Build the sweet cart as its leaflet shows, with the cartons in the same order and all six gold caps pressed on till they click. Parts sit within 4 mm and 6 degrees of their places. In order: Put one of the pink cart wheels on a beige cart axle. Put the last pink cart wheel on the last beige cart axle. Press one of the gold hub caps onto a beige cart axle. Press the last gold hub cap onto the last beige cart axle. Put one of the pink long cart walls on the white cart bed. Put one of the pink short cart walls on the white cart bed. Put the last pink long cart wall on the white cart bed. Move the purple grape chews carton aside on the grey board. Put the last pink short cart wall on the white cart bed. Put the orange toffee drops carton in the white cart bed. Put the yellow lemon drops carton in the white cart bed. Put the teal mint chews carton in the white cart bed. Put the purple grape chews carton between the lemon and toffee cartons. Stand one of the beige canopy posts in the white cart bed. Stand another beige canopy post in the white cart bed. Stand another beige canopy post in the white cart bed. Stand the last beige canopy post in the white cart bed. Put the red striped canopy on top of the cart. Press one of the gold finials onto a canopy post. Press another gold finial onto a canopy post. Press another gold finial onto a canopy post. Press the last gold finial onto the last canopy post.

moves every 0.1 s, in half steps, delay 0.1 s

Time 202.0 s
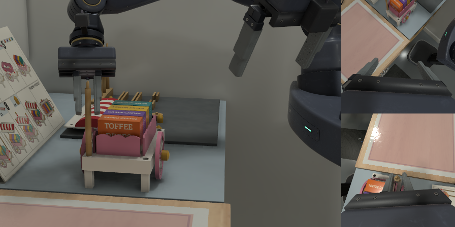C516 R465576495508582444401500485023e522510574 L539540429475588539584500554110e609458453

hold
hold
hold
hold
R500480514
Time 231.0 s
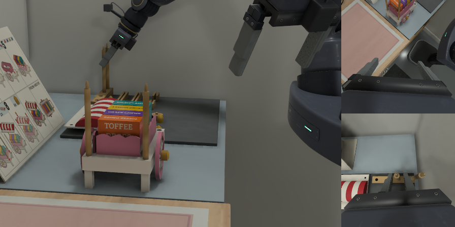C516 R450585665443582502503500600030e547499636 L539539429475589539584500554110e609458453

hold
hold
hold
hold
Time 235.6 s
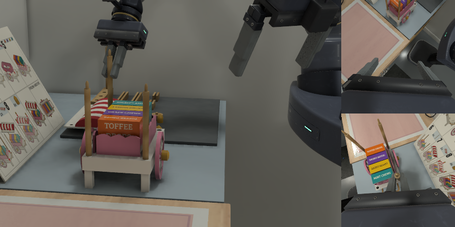C516 R470568543479582447407500537010e541483611 L539539429475589539584500554110e609458453

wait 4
R500500500
R500504500
R500508500
R500508502
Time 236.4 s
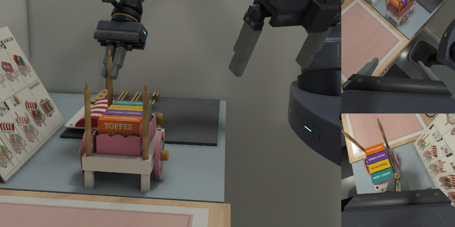C516 R470569543479582447407500537010e541484611 L539539429475589539584500554110e609458453

R500508502
R502510502
R502512502
R502510500
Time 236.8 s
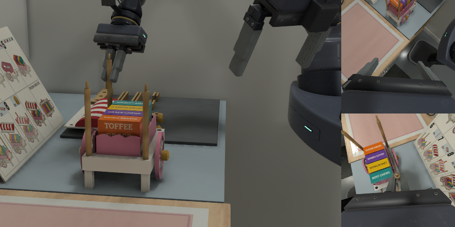C516 R470571543479582447407500537010e540485611 L539539429475589539584500554110e609458453

R502508500
R502510500
R502510502
R502508502
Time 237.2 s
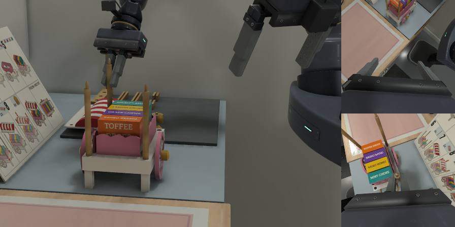C516 R470574543479582447407500537010e539486611 L539539429475589539584500554110e609458453

R502508500
R502510500
R502508500
hold
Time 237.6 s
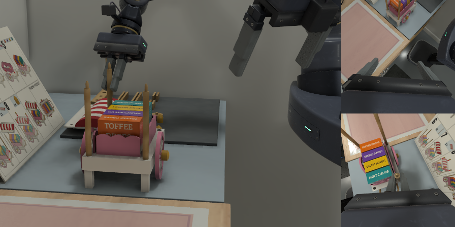C516 R470576543479582447407500537011e538487611 L539539429475589539584500554110e609458453

hold
R502498502
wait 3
R502498500500500500513
hold
hold
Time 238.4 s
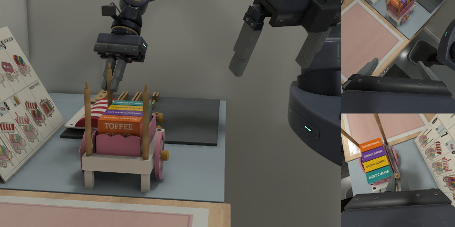C516 R470576543479582447407500537011e538487611 L539539429475589539584500554110e609458453

hold
hold
hold
hold
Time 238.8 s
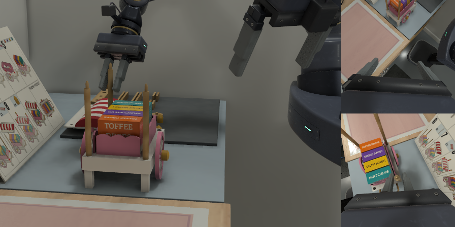C516 R470576543479582447407500537024e538487611 L539539429475589539584500554110e609458453

hold
R506486511
R509472523
R513456530
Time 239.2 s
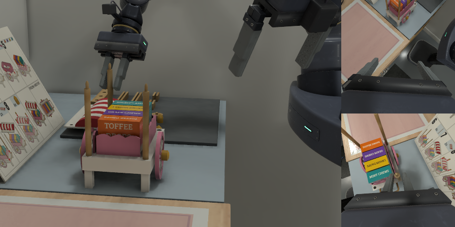C516 R470574545479582447407500537024e539487611 L539540429475589539584500554110e609458453

R514448536500502500506
R510444553500514500500
R507444574500526500500
R502454591500532500500
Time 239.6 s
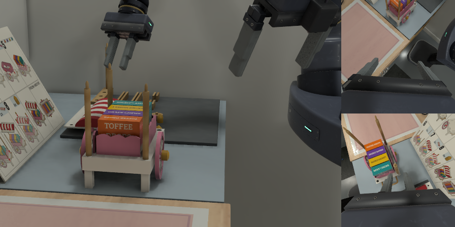C516 R472563554475582449410500543030e547480616 L539540429475588539584500554110e609458453

R497468604500534500500
R496482608500536500500
R494488610500536500500
R493492614500536500500
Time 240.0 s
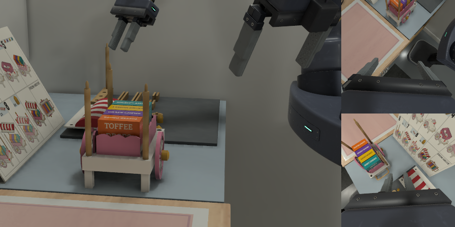C516 R471557576463582457424500565030e559473620 L539539429475589539584500554110e609458453

R493496612500534500500
R493500612500534500500
R492502610500536500500
R493504612500536500500
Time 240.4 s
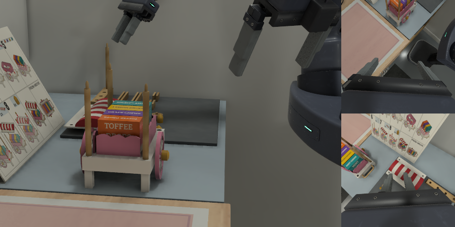C516 R469557601453582468444500583030e565471624 L539539429475589539584500554110e609458453

R493506612500536500500
R492506610500536500500
R492508608502534502500
R490510611502534502500
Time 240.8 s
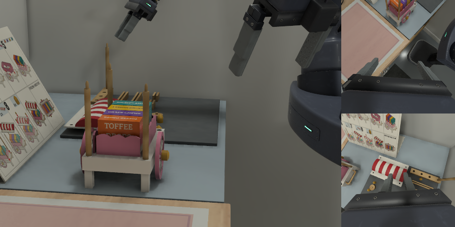C516 R467558625446582481468501595030e567472627 L539539429475589539584500554110e609458453

R491512613500536500500
R490514611500536500500
R490518609500536500500
R488522607502536500500
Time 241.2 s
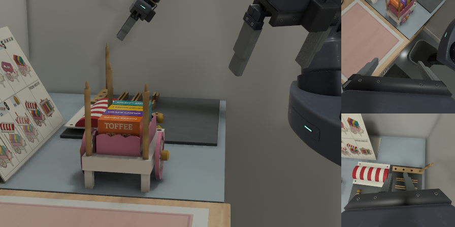C516 R465562649443582496494500600030e564475629 L539539429475589539584500554110e609458453

R485528603502534500500
R479536592500532502500
R479542578500530502500
R483540551502524500500
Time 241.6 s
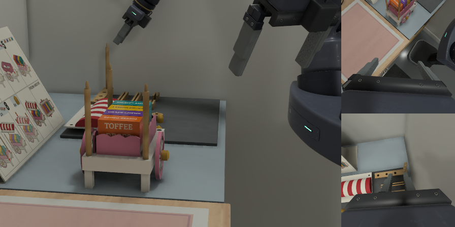C516 R461568668444582509516500599030e557483632 L539539429475589539584500554110e609458453

R487528522502516500500
R493512505
R498502500500502502500
hold
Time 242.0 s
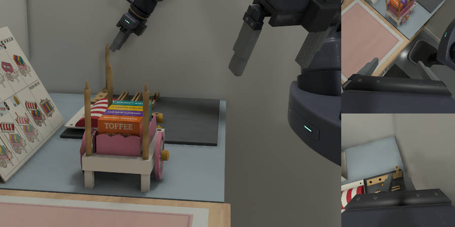C516 R458574676445582516529500596030e550489632 L539539429475589539584500554110e609458453

hold
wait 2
R502498498
hold
R502498498
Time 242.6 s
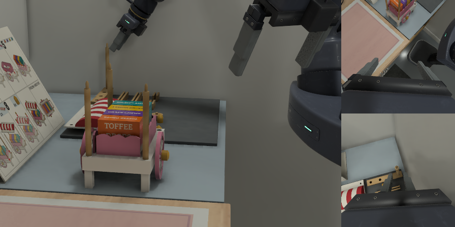C516 R458574676445582516529500596030e551489632 L539539429475589539584500554110e609458453

hold
hold
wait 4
R494510501
R484524504
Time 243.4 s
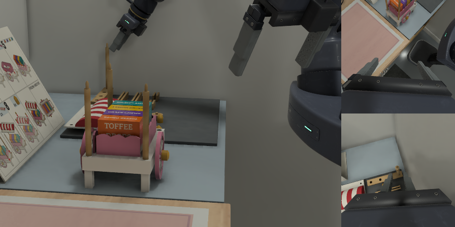C516 R458574675445582517529500596030e550489632 L539539429475589539584500554110e609458453

R479536507
R477538508
R479532505
R484522502
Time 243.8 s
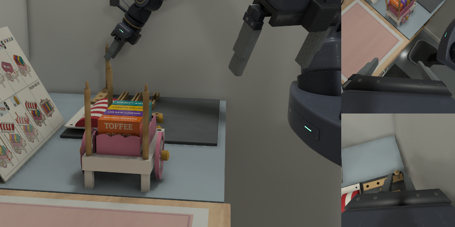C516 R453582677445582516529500596030e546496633 L539539429475589539584500554110e609458453

R494512501
R500502500
hold
R502498500500500500470
hold
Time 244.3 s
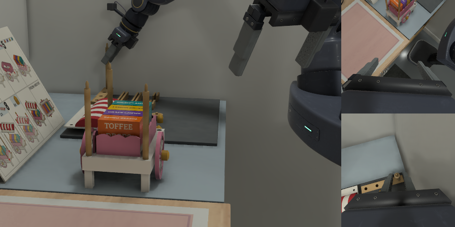C516 R451585677445582516529500596030e544499634 L539539429475589539584500554110e609458453

hold
hold
hold
hold
hold
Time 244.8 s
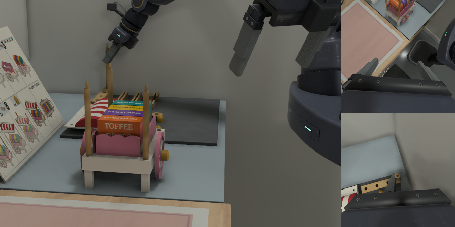C516 R451585677445582516529500596011e544499634 L539539429475589539584500554110e609458453

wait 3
R502466500
R503436495500498500500
R508422474500486500500
R515430451500474500500
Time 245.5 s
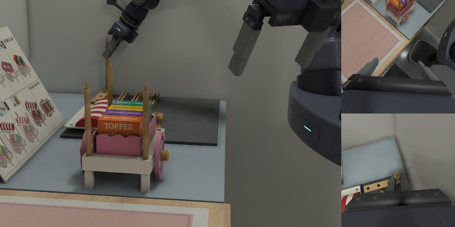C516 R451578677445582516528500596010e545496633 L539539430475589539584500554110e609458453

R524438428500466500500
R531450408500464500500
R535462396500462500500
R534470392500462500500
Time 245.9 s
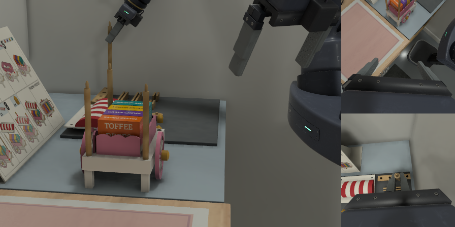C516 R456565663443582504506499600010e555484632 L539539429475589539584500554110e609458453

R536476389498460498500
R536478391498462498500
R536480391500462500500
R538482391500462500500
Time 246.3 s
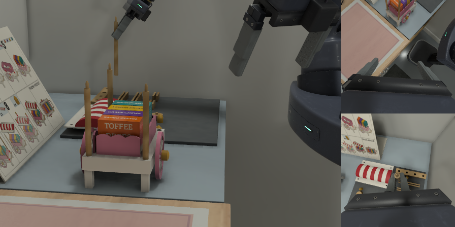C516 R463560639444582487477500597010e564476630 L539539429475589539584500554110e609458453

R538486391498462500500
R538488391498462500500
R538488389500462498500
R539488393500462498500
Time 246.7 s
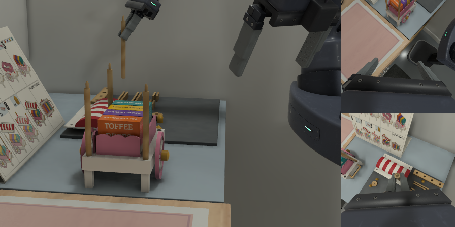C516 R471557615450582472451500587010e569471627 L539539429475589539584500554110e609458453

R540490391500460500500
R541490393500462500500
R542490391500462500500
R540490391498462500500
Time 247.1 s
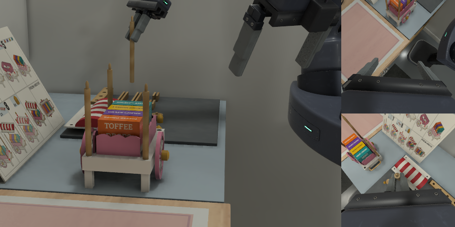C516 R479555592460582459428499569010e571469625 L539539429475589539584500554110e609458453

R541492395498462500500
R542496392500462498500
R541496395500464500500
R541498397500464500500
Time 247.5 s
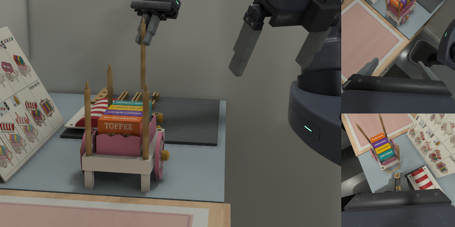C516 R487553571472582450413500549010e568468622 L539539429475589539584500554110e609458453

R541504399500464500500
R538508405498466500500
R528514431498472500500
R520524457500480500500
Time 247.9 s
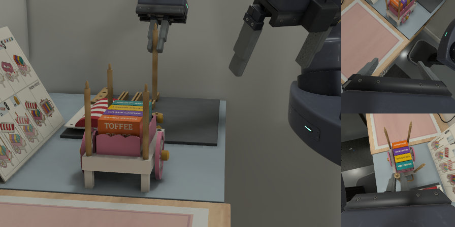C516 R495554548486582445403500524010e561470618 L539539429475589539584500554110e609458453

R511540480500490500500
R505554495
R502552502
R502542502
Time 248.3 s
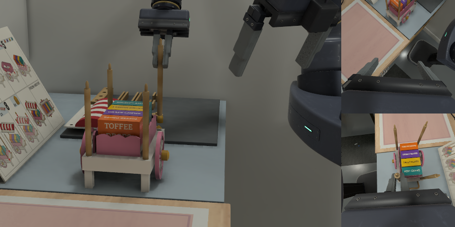C516 R498561540493582443401500512010e554475617 L539540429475589539584500554110e609458453

R503522504
hold
R500500502
hold
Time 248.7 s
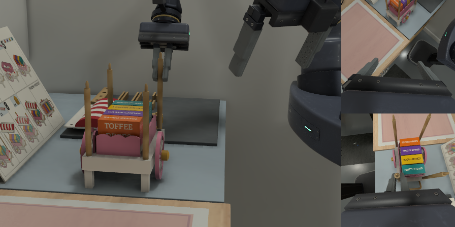C516 R499569540493582443401500512010e551477617 L539539429475589539584500554110e609458453

hold
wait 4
R502498502
R503498504
hold
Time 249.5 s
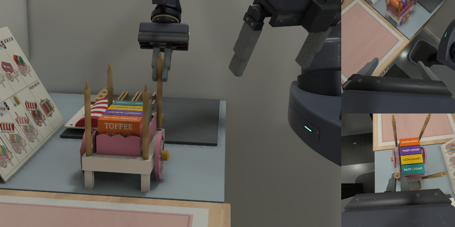C516 R498569540493582443401500512010e551477617 L539539429475589539584500554110e609458453

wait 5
R502500500
R502504500
R502508500
R500510500
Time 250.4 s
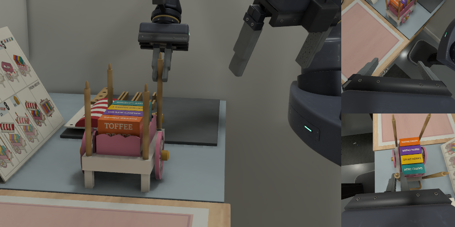C516 R498569540493582443401500512010e551477617 L539539429475589539584500554110e609458453

R500510502
R502498502
hold
hold
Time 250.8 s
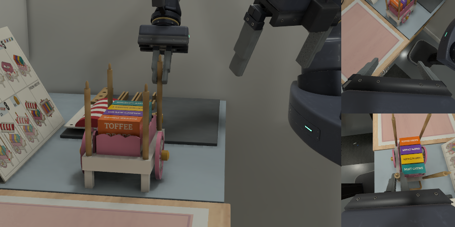C516 R498570540493582443401500512010e550478617 L539539429475589539584500554110e609458453

hold
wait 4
R502496502
R502494500
R502496498
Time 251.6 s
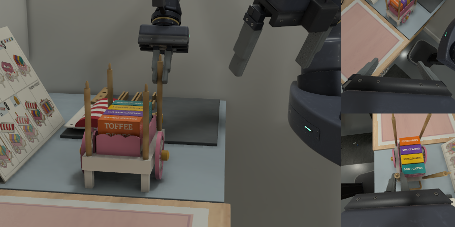C516 R498570540493582443401500512010e550478617 L539539429475589539584500554110e609458453

R502500498
R502506500
R502510500
R502510502
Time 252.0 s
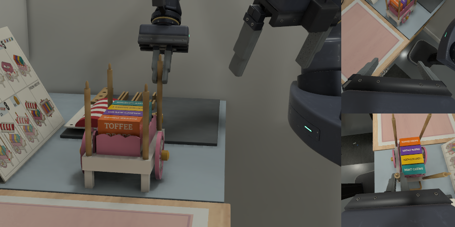C516 R498570539493582443401500512010e550478617 L539539429475589539584500554110e609458453

R502498502
hold
hold
hold
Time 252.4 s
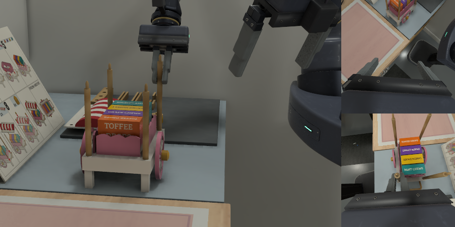C516 R498570539493582443401500512010e550478617 L539540429475589539584500554110e609458453

hold
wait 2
R502496500
R502494502
R501494508
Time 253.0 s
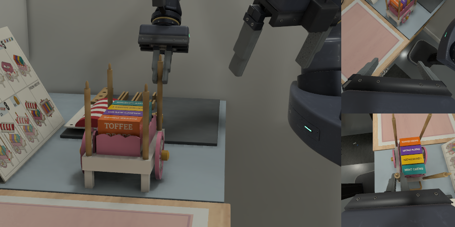C516 R498570539493582443401500512010e550478617 L539539429475589539584500554110e609458453

R501500508
R501506506
R502508502
R502510502
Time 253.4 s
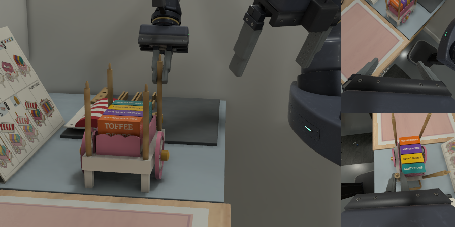C516 R498570540493582443401500512010e550478617 L539539429475589539584500554110e609458453

R502510502
R502510502
R502510502
R502510502
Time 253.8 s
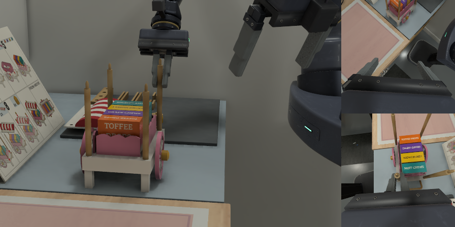C516 R498573540493582443401500512010e549479617 L539539429475589539584500554110e609458453

R502510502
R502510502
R502508502
R502508502
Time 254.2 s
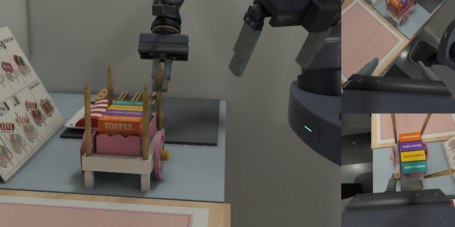C516 R498575540493582443401500512010e548480617 L539539429475589539584500554110e609458453

R502508502
hold
hold
R502498502
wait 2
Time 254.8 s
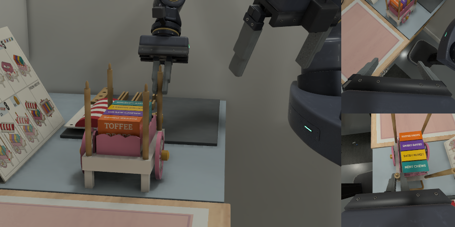C516 R498576540493582443401500512010e547481618 L539540429475589539584500554110e609458453

hold
R502498502500500500513
hold
hold
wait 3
